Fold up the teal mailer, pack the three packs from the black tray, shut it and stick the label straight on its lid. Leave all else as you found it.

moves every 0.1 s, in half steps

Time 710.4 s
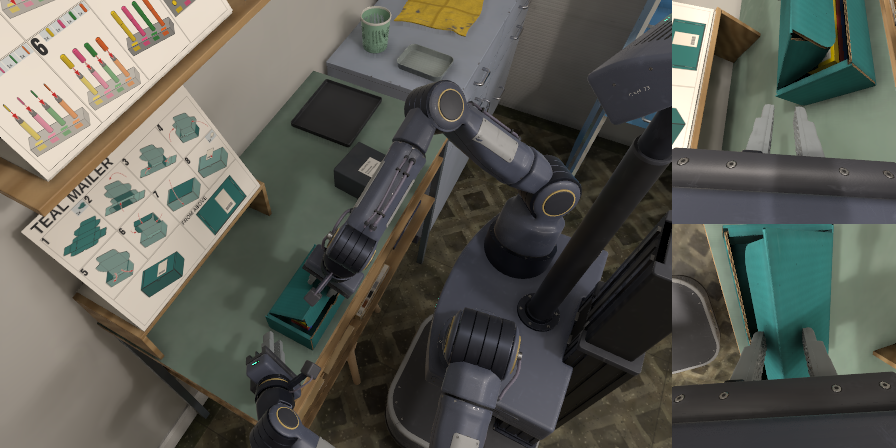C556 R480745373471594517419466547038e538668426 L455747344485547587552579467020e527747255

hold
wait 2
R500500503500500500492
R499500504
hold
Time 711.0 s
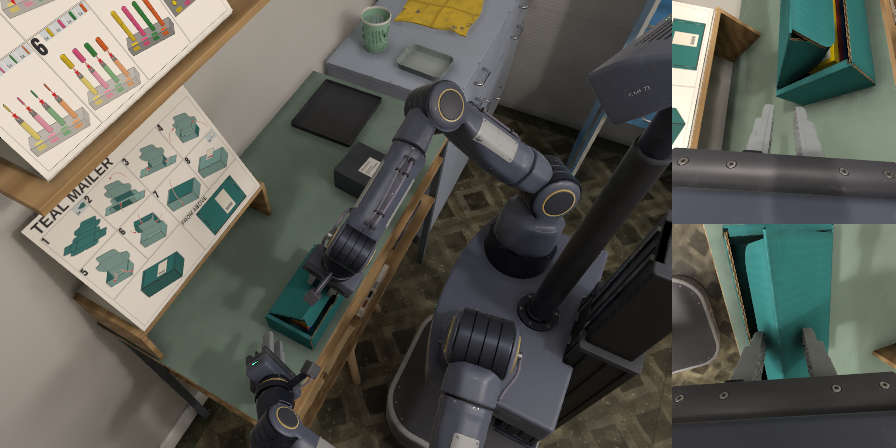C556 R480745373471594517418466547035e538668426 L455747345485547587552579467020e527747255

R500502503
R502506501503500505500
R504512501508500512500
R506514500508500515500
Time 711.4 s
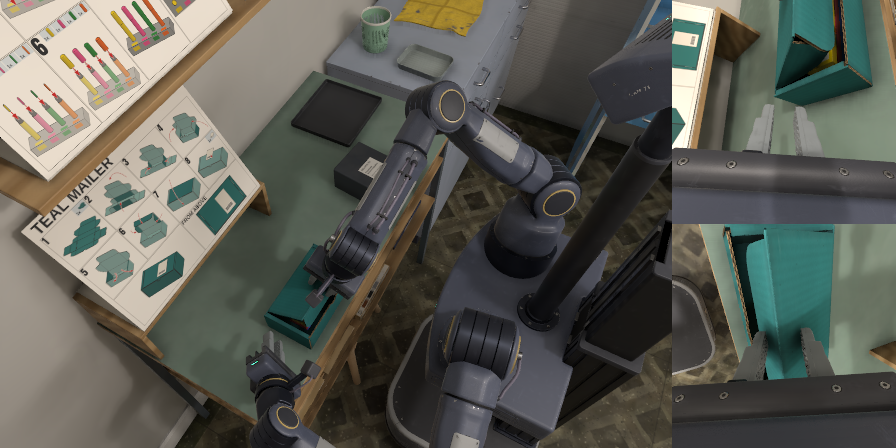C556 R480746373467592519420462546035e539667425 L455747345485547587552579467020e527747255

R508514499507500514516
R514510496500500500500
R521506491493500489536
R523504488489500482500
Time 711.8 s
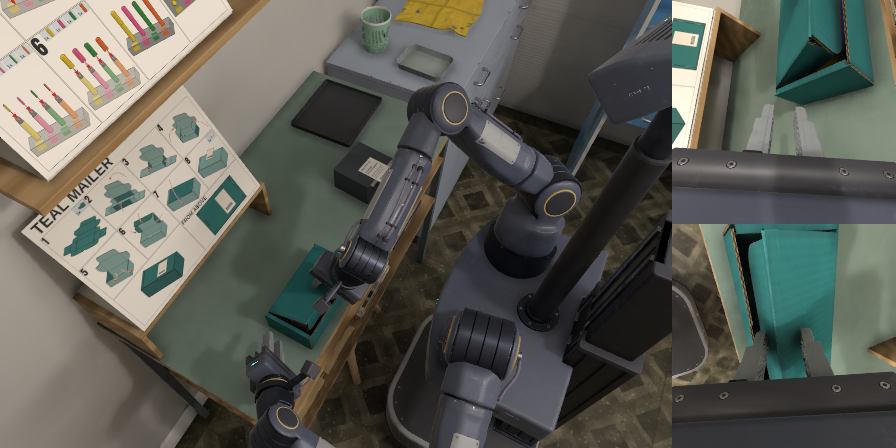C556 R482748372465591521421459546039e539667423 L455747345485547587552579467020e527747255

R523506488490500481500
R521512491493500486500
R515520494
R512528495
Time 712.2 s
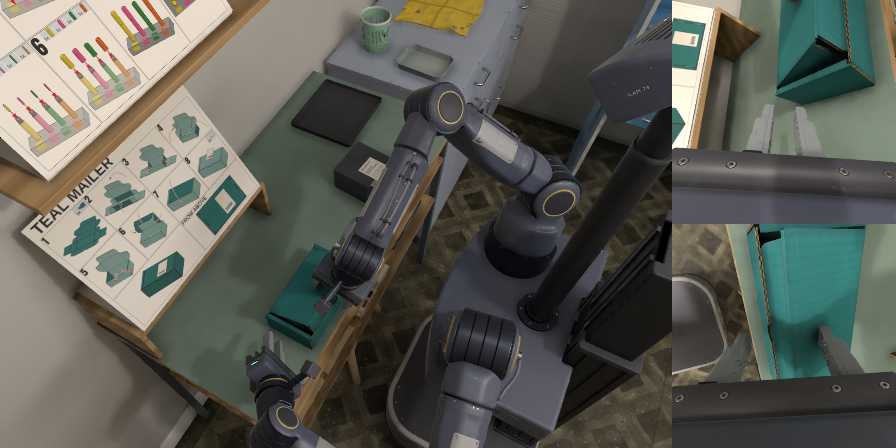C556 R485750370473595516418469548071e538668425 L455747345485547587552579467020e527746255

R510530498
R507530498
R506526500
R504518501
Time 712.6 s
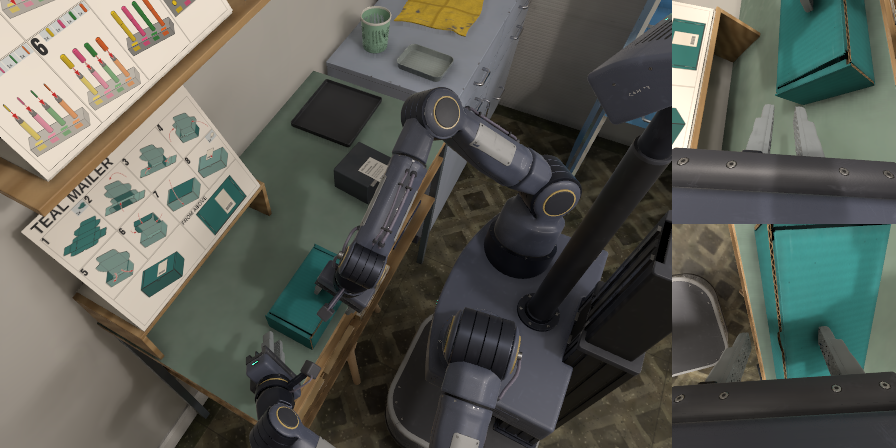C556 R486756369473595516418469548071e537670423 L455747345485547587552579467020e527747255

Re492510504
hold
hold
R502458501502500504485 L503466500
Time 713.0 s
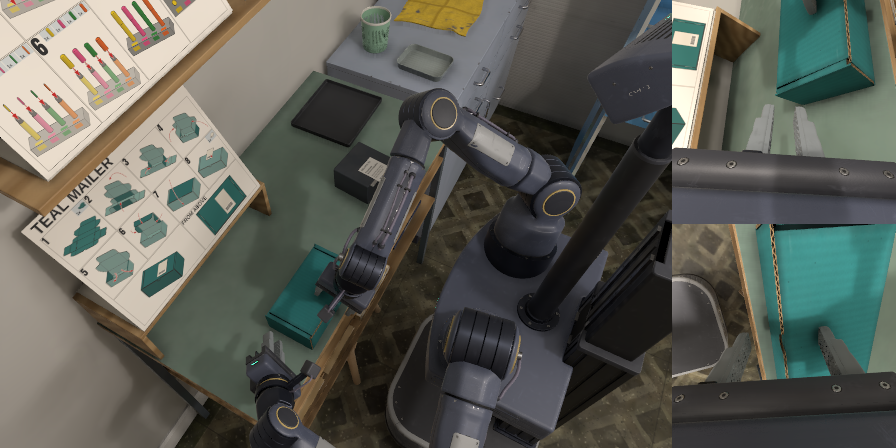C556 R486757369473595516418469547071e536671424 L455747345485547587552579467020e527746255

R500416503505500510469 L503436500
R500390503508502512500 L504444501
R502402501507502511500 L503478503
R500436500
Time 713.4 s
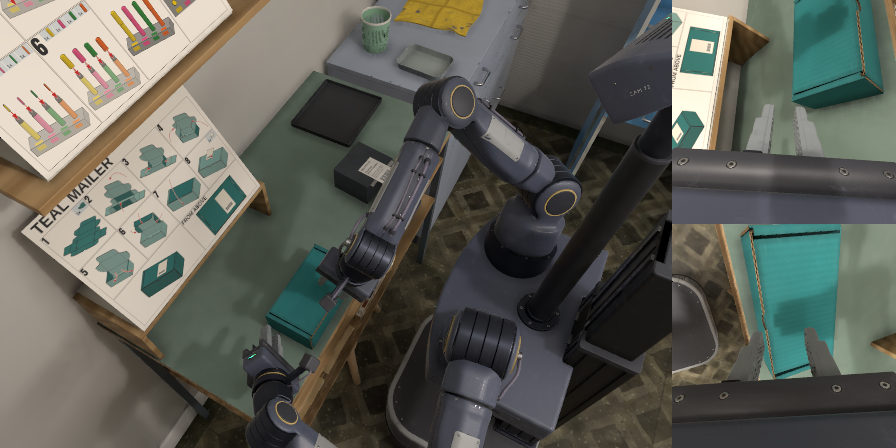C556 R486739370467592520421461547040e543663423 L455738344485547587552578467020e525741254

R502474501503500503500
hold
hold
hold
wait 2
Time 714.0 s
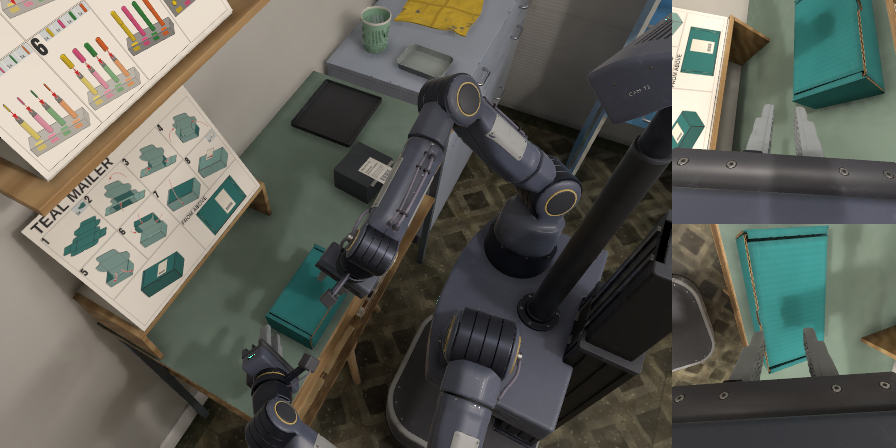C556 R486736370466592521421460546040e544661423 L455738345485547587552579467020e525741254

L504496501
hold
L503498500
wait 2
B497497500
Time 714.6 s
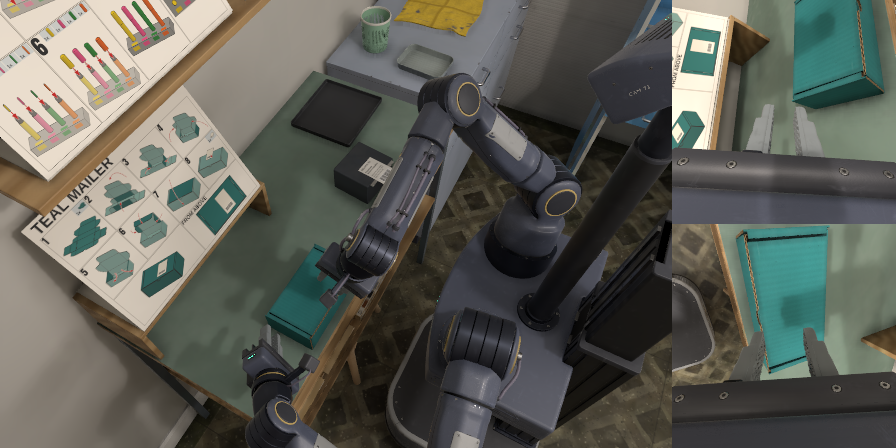C556 R486736370466592521421460546040e544661423 L455738344485547587552579467020e525741254

B487490500
B473481500
R509496502499500502500 B462474500
B459471500
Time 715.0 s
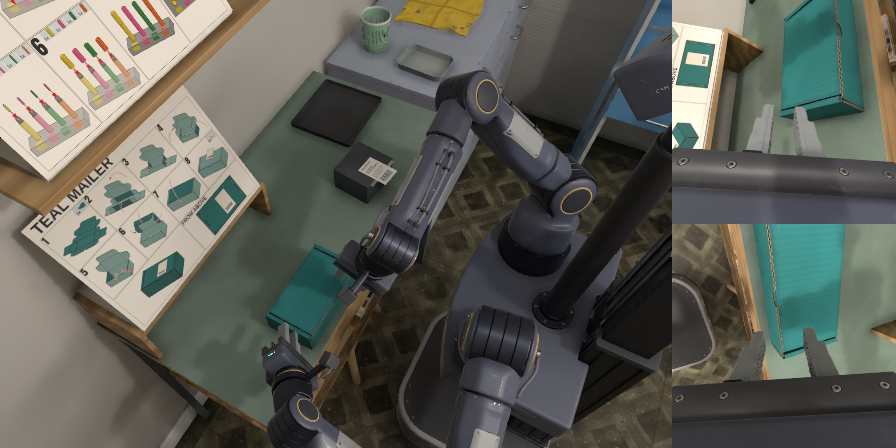C556 R498736371466592521421460546040e556661424 L467738346485547587552579467020e537741255

B462473500
B470479500
B483488500
hold
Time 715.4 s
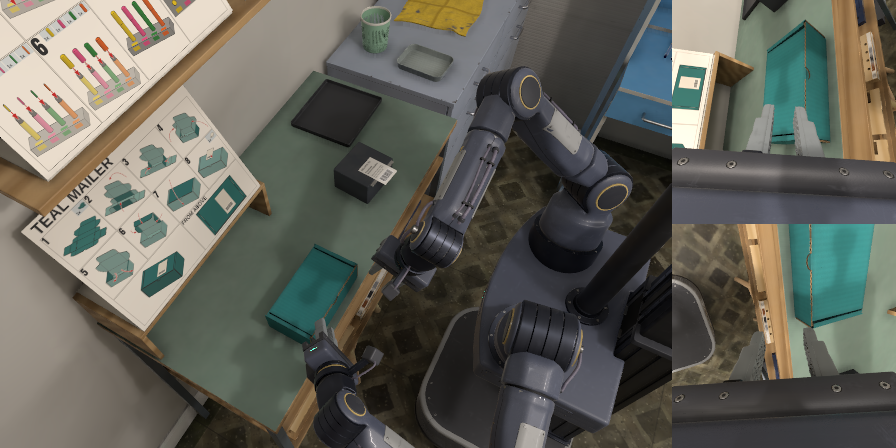C556 R513736373465591521421460546040e571662426 L483738347485547587552579467020e552741257

hold
R499500502
hold
hold
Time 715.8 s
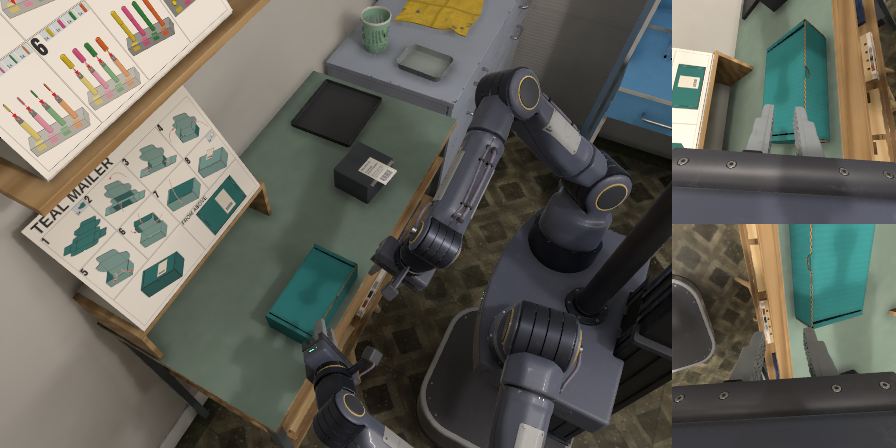C556 R512736373466592521421460546040e571661426 L482738347485547587552578467020e552741257

hold
hold
R509500521503500505500 L495500503496488492500
R515500541507502511500 L488500508493476484500
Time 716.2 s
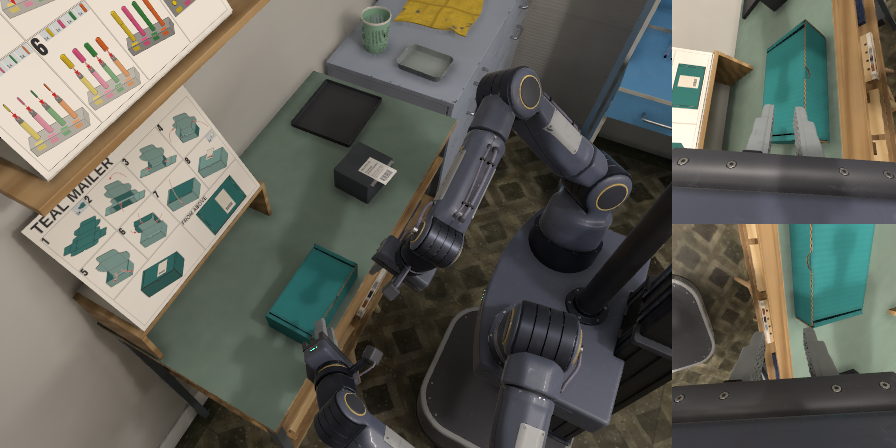C556 R513736373466591521421460546040e572661426 L482738347485547587553578467020e552740257

R520500554508502515500 L482500511491470479500
R520500551508502515497 L484500510491470482500
R520500551510502516500 L482500509491468482500
R520500551510502513500 L484502507491468479500
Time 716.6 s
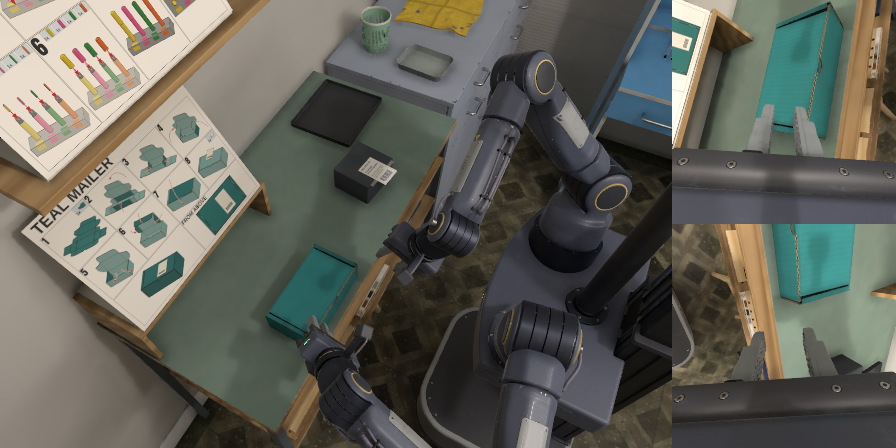C556 R516737384455585528427447544037e578655431 L478739350473556578571567477020e551728255

R518500550510502513500 L484502507491470479500
R517500551510502513500 L485502508491470479500
R520500551508502515500e524486518 L485500508493470481500e482436511
R521500549508502515497e521488518 L485500508491470482500e481438513
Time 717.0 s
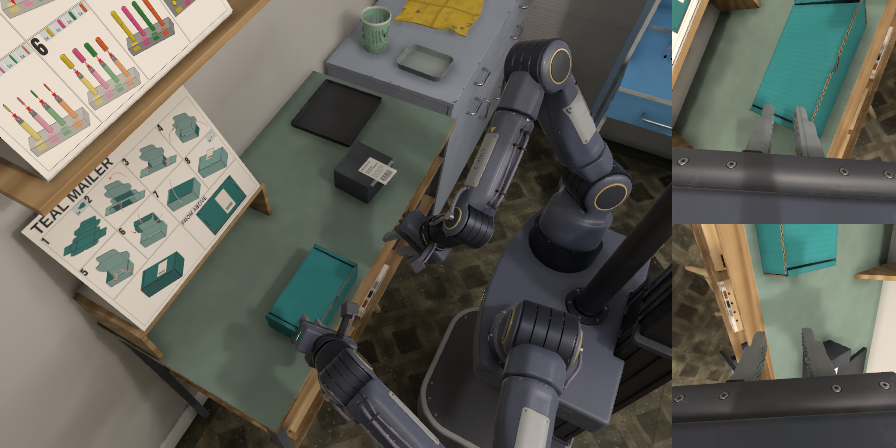C556 R520737395448578534433438541037e584652434 L474740351466565568584554490020e548714256

R520500551508502515500 L485500508490470481500
R518500550510502513500 L486500507491470479500
R520498551510502513500 L485502506491468479500
R521498549510502513500 L486502507491470479500
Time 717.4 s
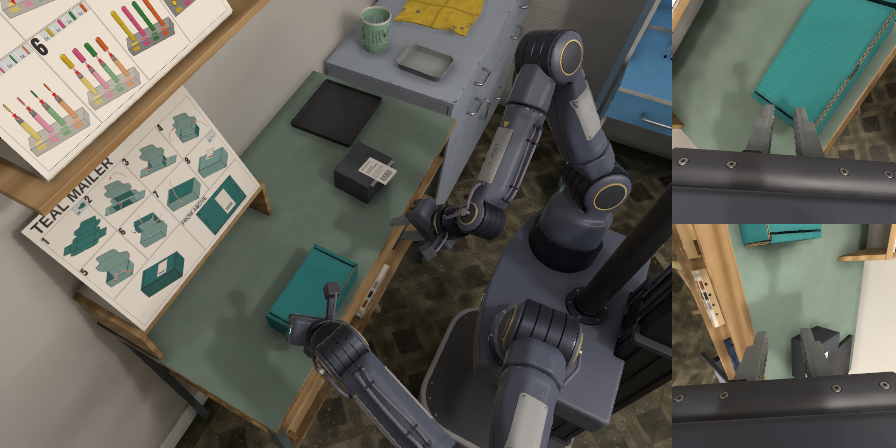C556 R524737405441570539441429537034e589649437 L470740352463575555591541506020e543699261

R520500551510502513500 L488500508490470481500
R518500550508502515497 L488502508491470482500
R520500548508502515500 L488502508493470481500e472458536
R521498549511502515500 L488500505491470479500e469464539
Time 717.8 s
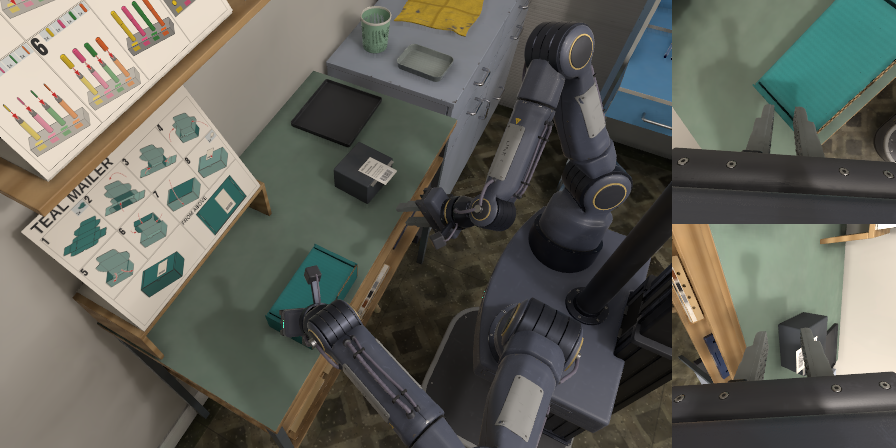C556 R527737415434561544449421533032e593647439 L467741354463583542593529524020e538688268

R520500551510502513500 L488500505491470479500e467466543
R520500551508502515500 L489500507490470481500e469470542
R520498551508502515500 L489500509490470481500
R520498548510502513497 L491500508491470482500
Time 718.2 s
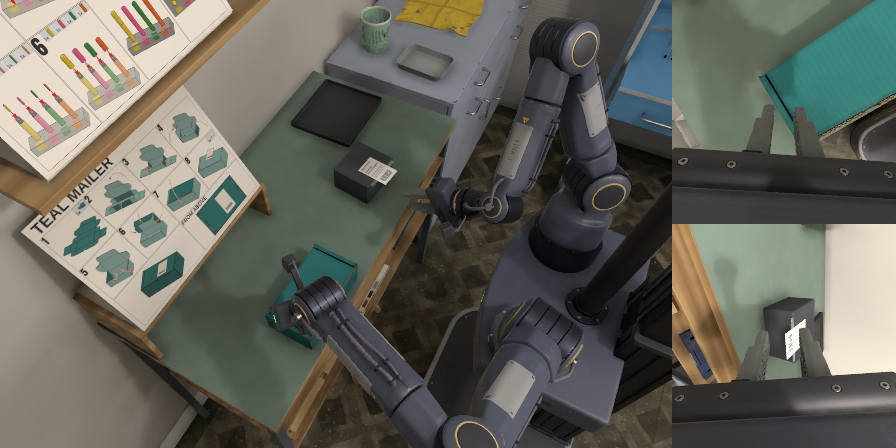C556 R531737425429551549457414528031e595647441 L464742355468590529589518542020e532682277

R520498551510502513500 L489498507493470481500
R520502551508502515500 L489500507491470479500
R514506549508502515500 L489500509491470479500
R508512546510502513500 L492500509491470479500
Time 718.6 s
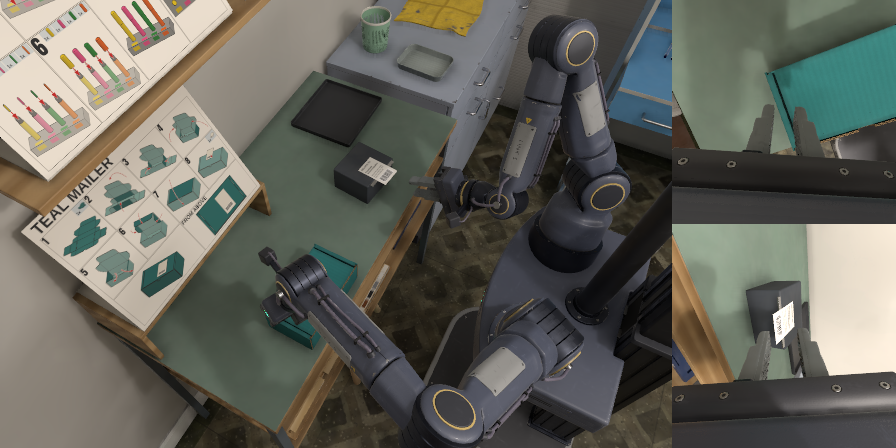C556 R534738436425540553467409523028e594648443 L461742357477596517580509560020e525679287

R502516547510502513500 L491500508491470479500
R501518545510502513500 L492500509491470479500
R492524538507502511500 L491498508490470481500e463512544
R484530525504502508500 L492498509491470482500
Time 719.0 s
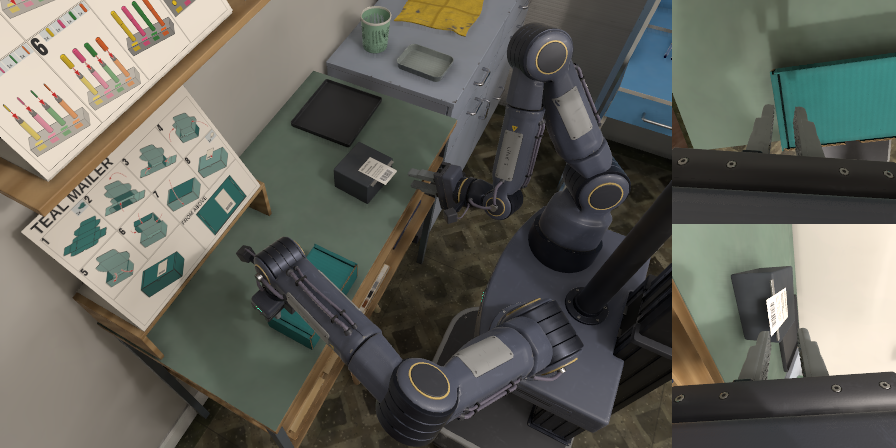C556 R534742444423531556475405518028e585654445 L459742359489599507565502576020e518680296

R478534523504502508500 L492500509491470482500
R478532520505500507500 L492500509491472482500
R487522515 L496498507495482488500
hold
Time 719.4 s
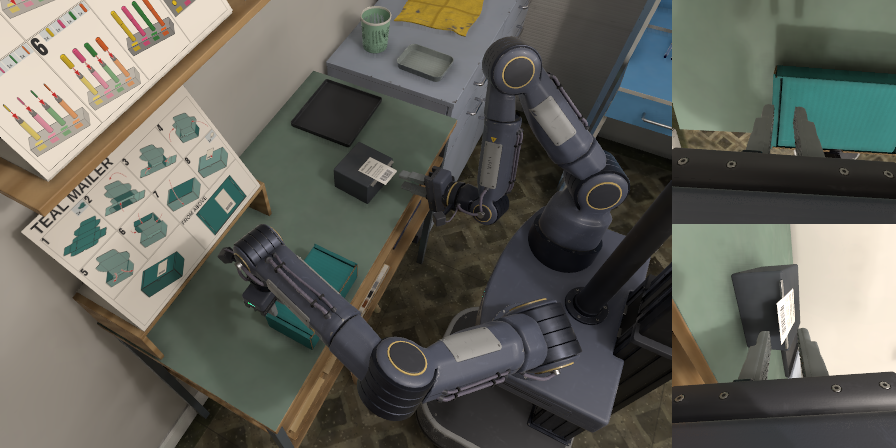C556 R529748448422526557479403515028e576661446 L457742360499600500551500586020e512682304

hold
hold
hold
hold
R487502512
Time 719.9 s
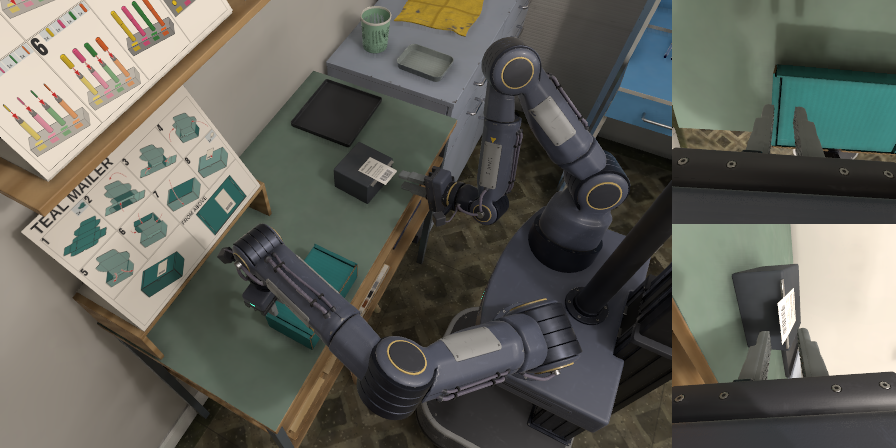C556 R529748448422526557479403515028e576661446 L457742360500600500550500586020e512682304

R472506521
R468508525
R475506521
R480504517499500502500
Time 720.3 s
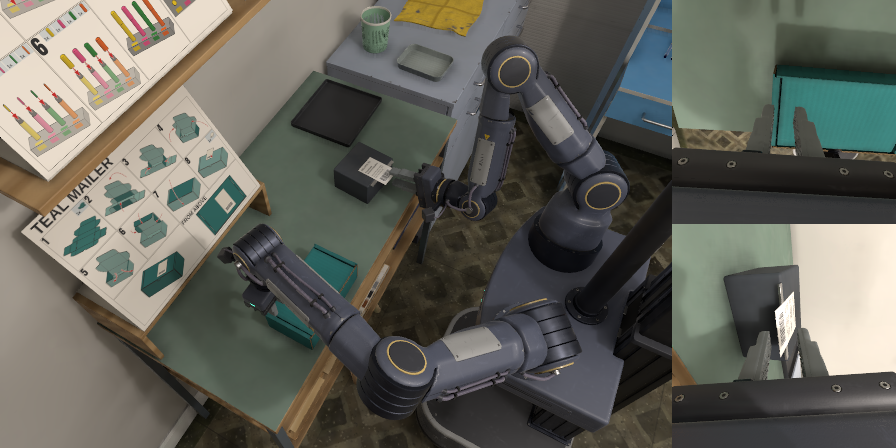C556 R523750453422526557479403515028e576663449 L457742360500600500550500586020e512682304

R484504513
R492502509
hold
hold
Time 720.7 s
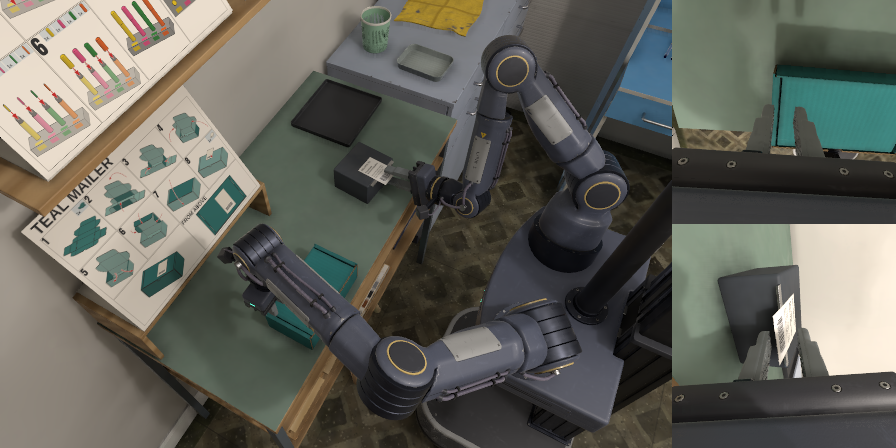C556 R521751455422526557479403516028e576663450 L457742360500600500550500586020e512682304

R503498500500500500472
hold
hold
hold
hold
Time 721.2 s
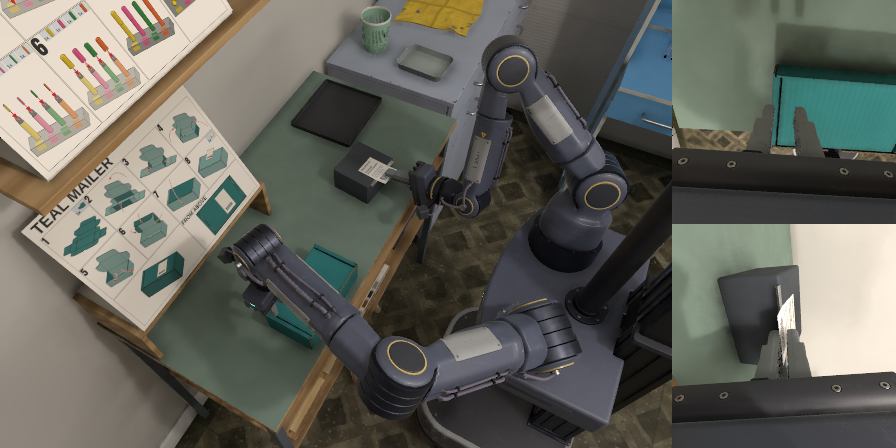C556 R521750455422526557479403515000e576663450 L457742360500600500550500586020e512682304

hold
R503498500
R503486500
R503470500
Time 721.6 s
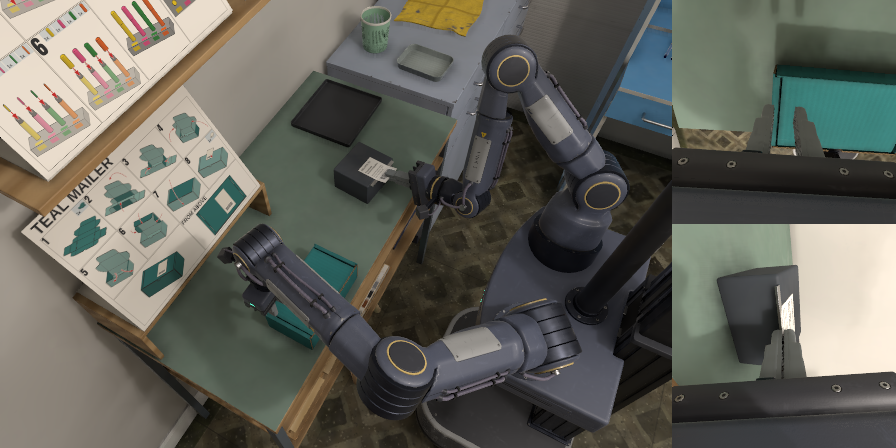C556 R521750455422526557479403515000e577662450 L457742360500600500550500586020e512682304

R503462500
R501460496
R489456473
R476452445500498500500
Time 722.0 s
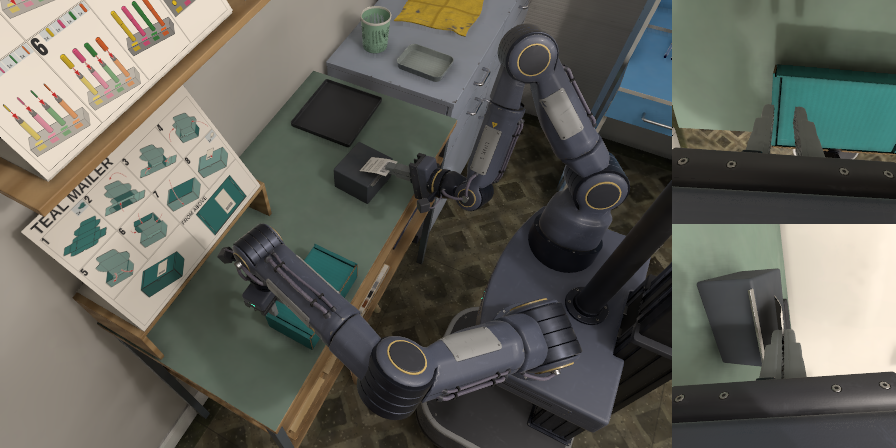C556 R520742453422526557479403516000e584656448 L457742360500600500550500586020e512682304

R463466419500496500500
R455484404500496500500
R452498399500496500500
R452498396
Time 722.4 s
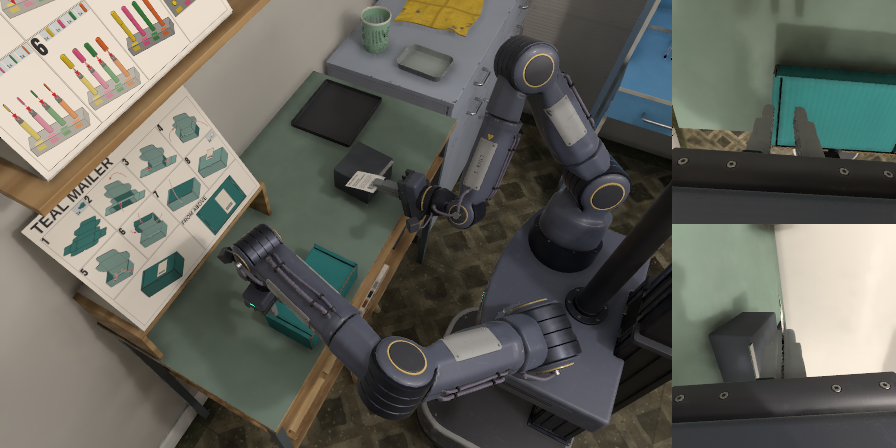C556 R510737434421526555478403515000e579656438 L457742360500600500550500586020e512682304

R453498395500496500500
R455498399500494500500
R453498397
R453498397499496502500
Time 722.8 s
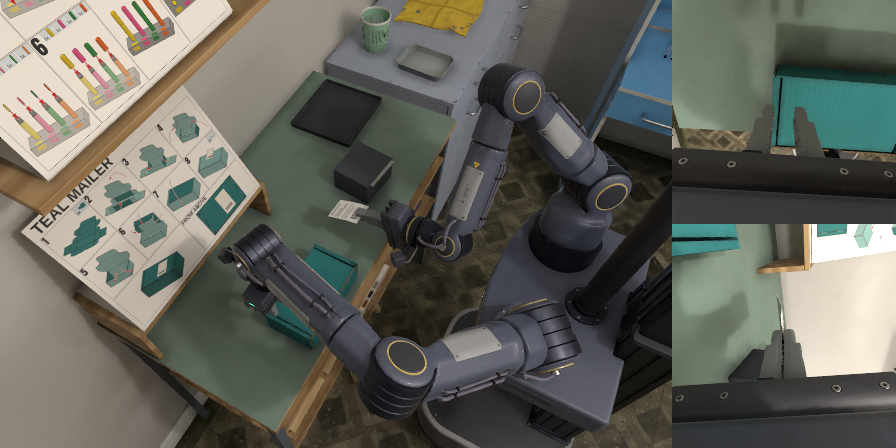C556 R500737413419526553478404514000e571661425 L457742360500600500550500586020e512682304

R451496393499496502500e467536440
R452496396500494500500
R452498396500494500500
R455502399
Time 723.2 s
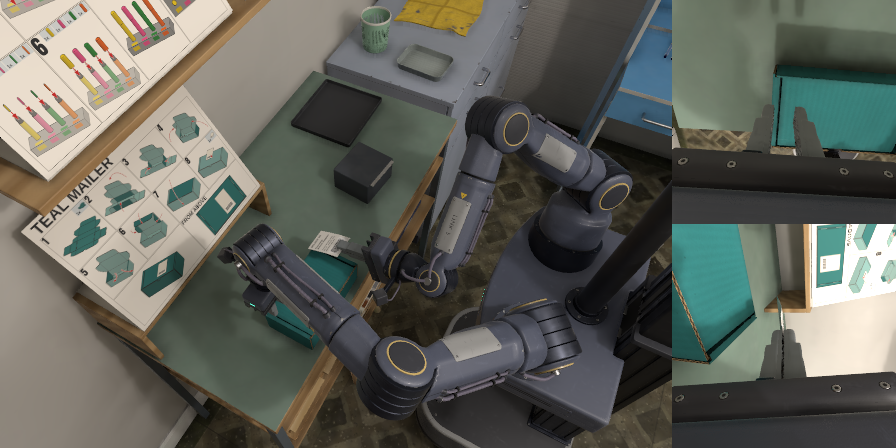C556 R489737391418526550478404514000e565668412 L457742360500600500550500586020e512682304

R462524415500496503500
R469544434
R484538466500496500500
R498514487
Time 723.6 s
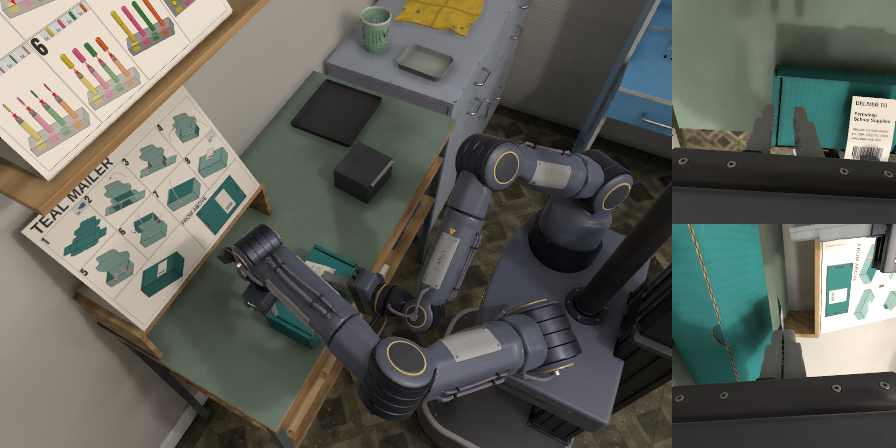C556 R482744377417526549478403513000e561678400 L457742360500600500550500586020e512682304

hold
hold
R500506503 L518502531
R500514503500502500500 L535506561e489502525
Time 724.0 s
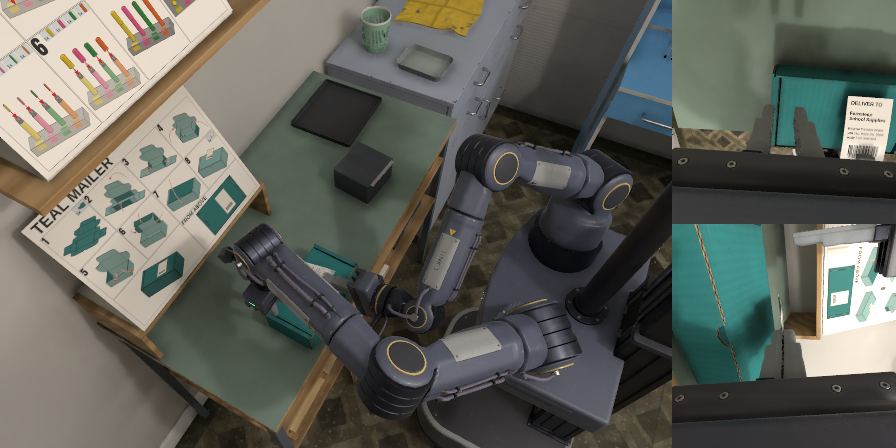C556 R482744377416526548478403513000e561678401 L458743362500600500550500587020e512682305

R502520504 L545508580e486504532
R504518501 L545508574e484504534
R506518500 L543512573e485506537
R504516498 L538520564e484510534
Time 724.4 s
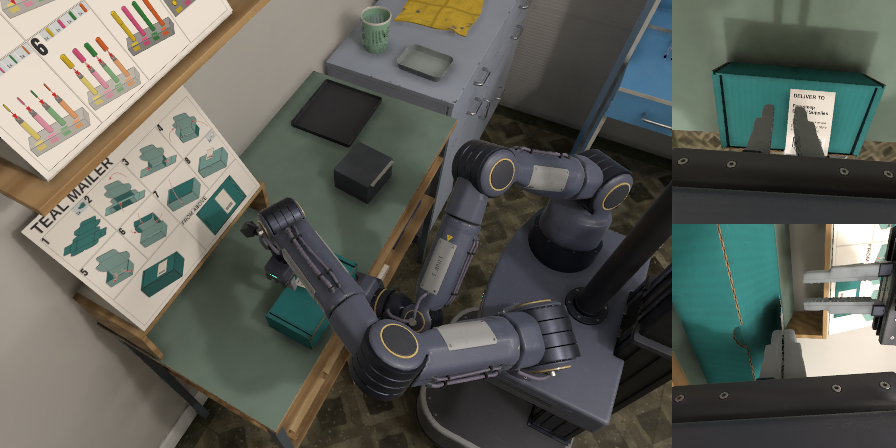C556 R482749377417526549478403513000e560681399 L467745378500600500550500586020e509682312

R504510498 L525530542
L513534522500500500500
L508530506
L503522503
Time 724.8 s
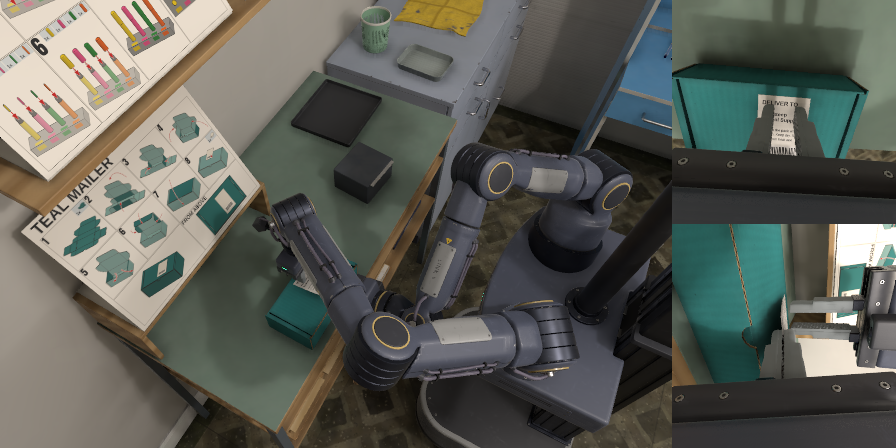C556 R482750377417526549478403513000e559682399 L470752383500600500550500586020e507685315

L503518500
L503518500
hold
hold
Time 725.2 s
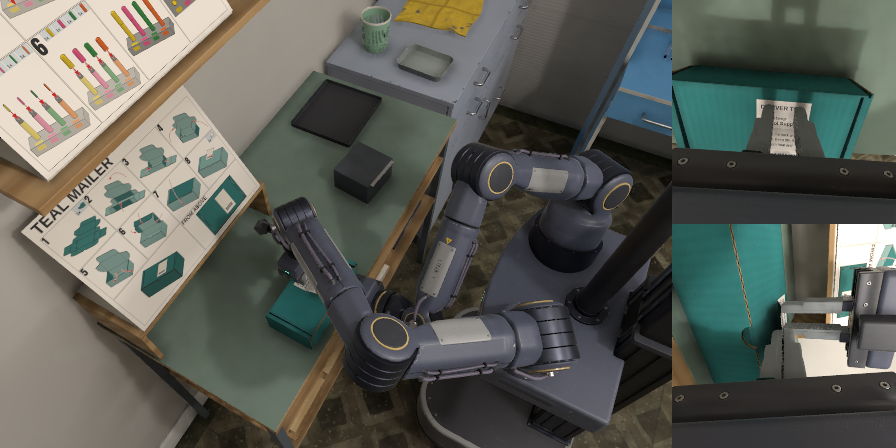C556 R482750377417526549478403513000e559682399 L470754383499600500550500587020e507685315

L503510500
R504498501499502502514
R504494501
R504492501
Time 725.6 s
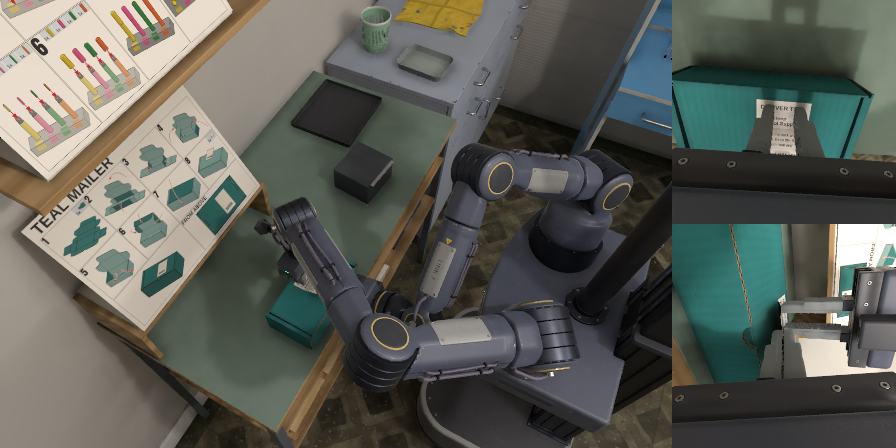C556 R482750377417526549478403514000e559682399 L470754383499600500550500586020e507685315

hold
hold
R507496498500500500500
R512494495e499500502
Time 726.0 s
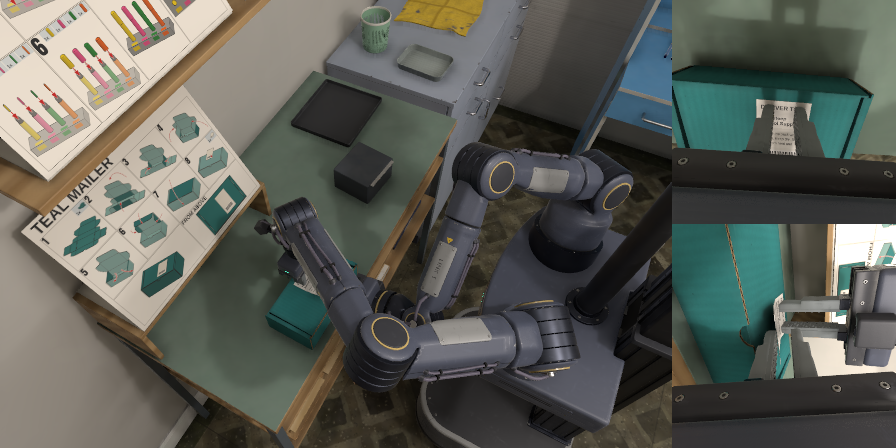C556 R483749377417526550478403514014e559682399 L470754383499600500550500586020e507685315

R515494492
R515494494
R515494494
R518492497
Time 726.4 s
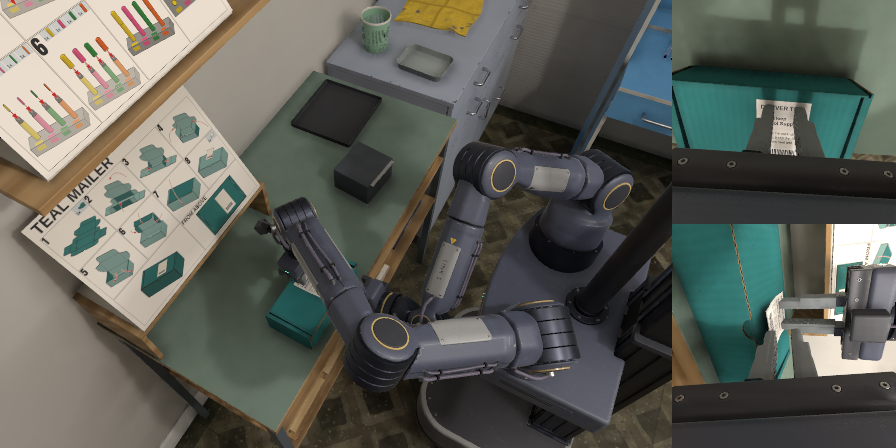C556 R485748375417526549478403514014e560681399 L470754383499600500550500586020e507685315

R536484520
R554476548 L503508500
R556478576 L507498498
R550484595500500500504e517456567 L511488496
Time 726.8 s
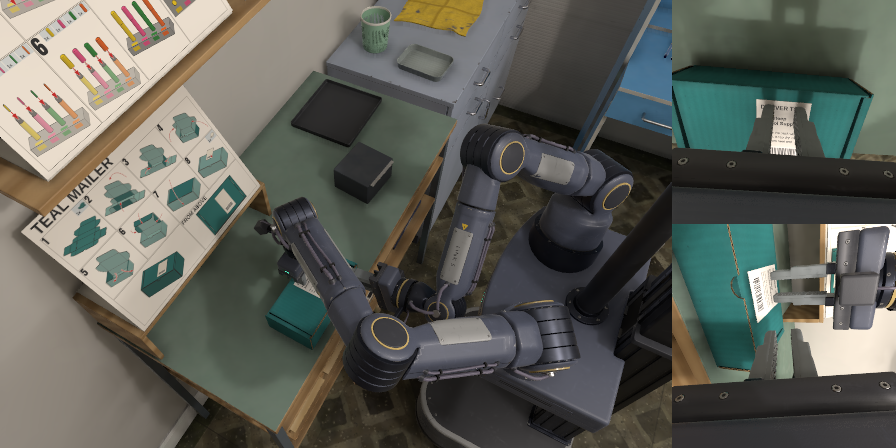C556 R493745381417526549478403514014e563673405 L470754383499600500550500586020e507685315

R544482603e519458574 L521486491
R544476606500502500515e526456574 L527492486
R541466600e536452572 L522508490
R537460599500500500519 L510518495
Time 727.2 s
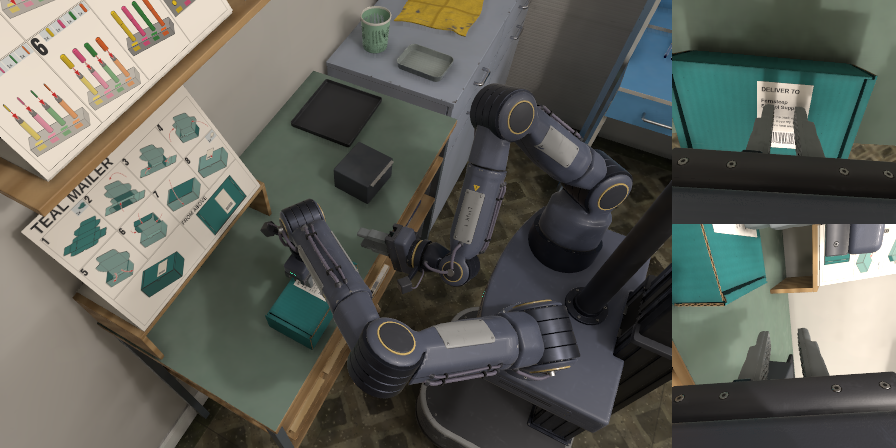C556 R503740404417526549478403514029e569663420 L474753381500600500550500586020e509683312

R535456598 L503514500
R535456595
R522472558 L506496500
R509488523 L511486496
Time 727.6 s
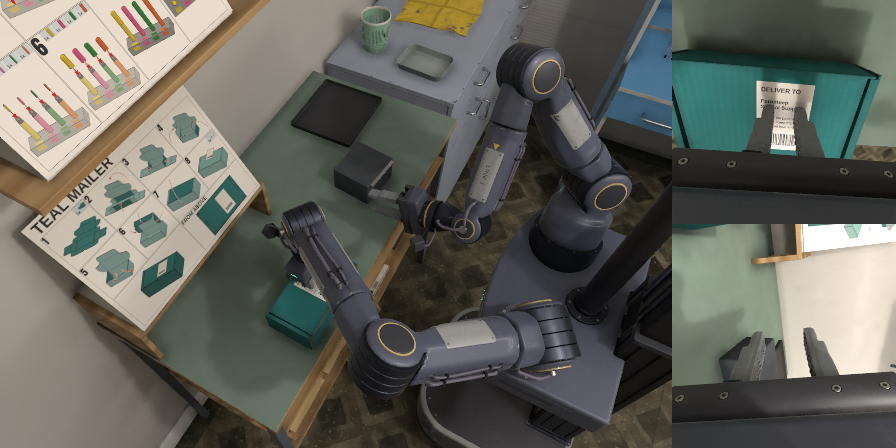C556 R510732422417526549478403514040e581654433 L475754381500600500550500586020e509683311

L520486488e507494485
R504498498502502501500 L529494485
L522510490
L510518498
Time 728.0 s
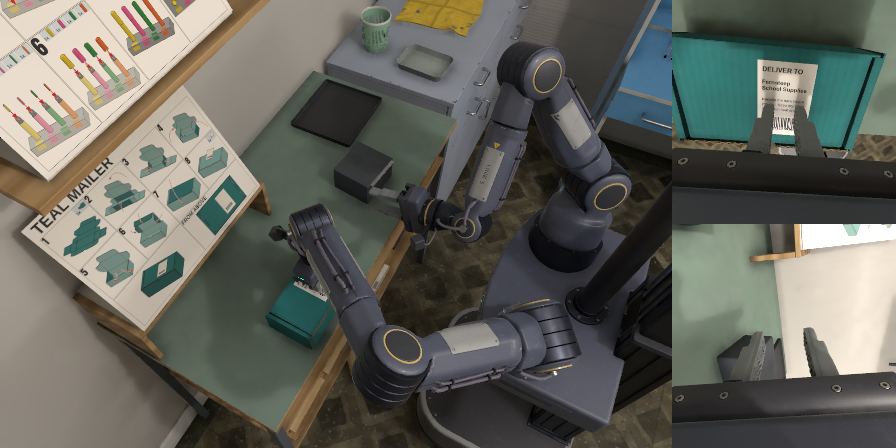C556 R510732422417525550478403513040e580654433 L479753379500600500550500586020e511682308

R502500501 L503514500
hold
L507496498
L511486496
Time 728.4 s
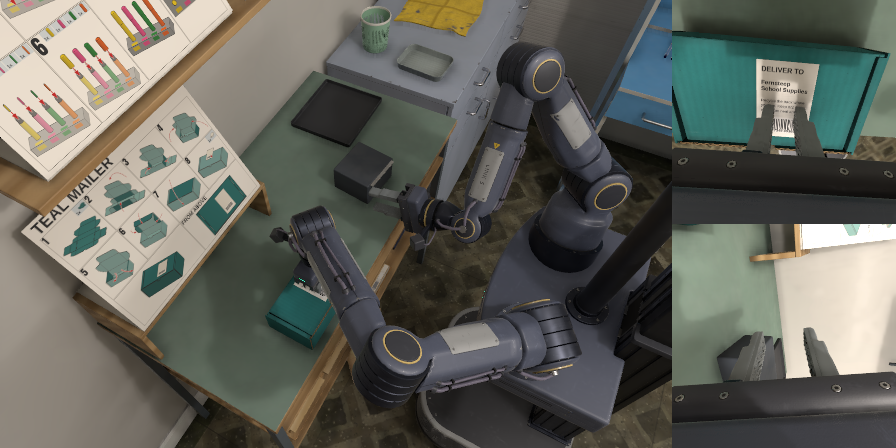C556 R510732422417526550478403513040e580654433 L479754378500600500550500586020e511682308

L521484491
L529492485
L523508488
L511518496
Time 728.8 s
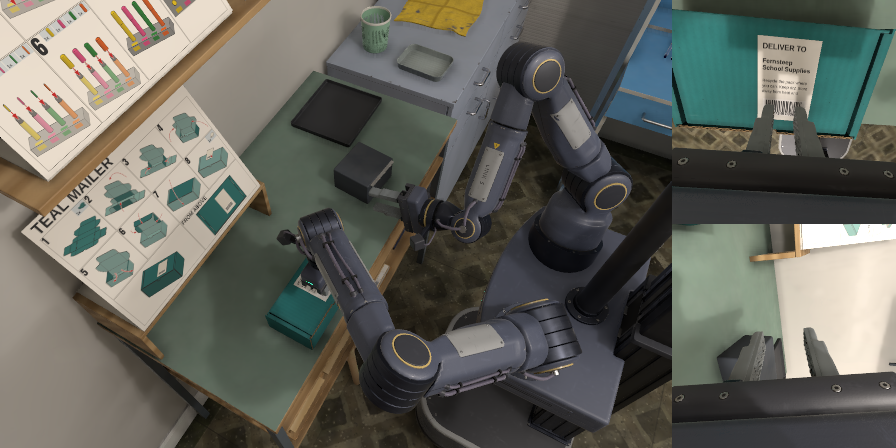C556 R510732422417525550478403513040e580654433 L483753376500600500550500586020e513679305

L502514501
hold
L502506501
Le494512498
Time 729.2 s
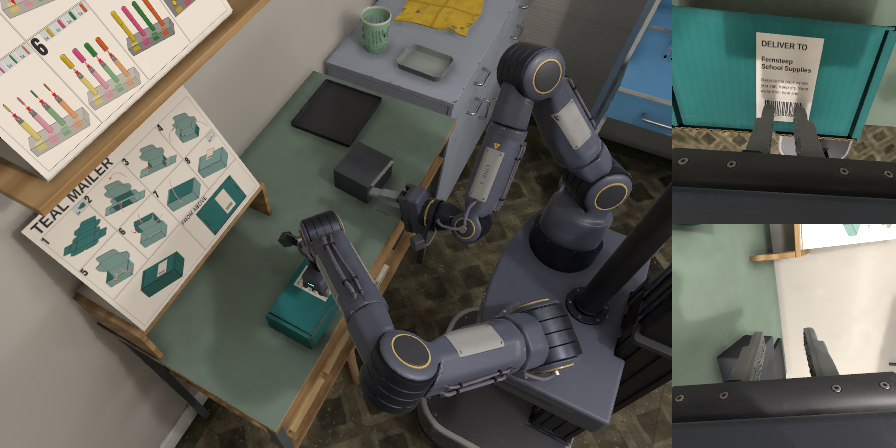C556 R510732422417525550478403513040e580654433 L483754376500600500550500586020e513680305

hold
hold
L498460496
L496418483
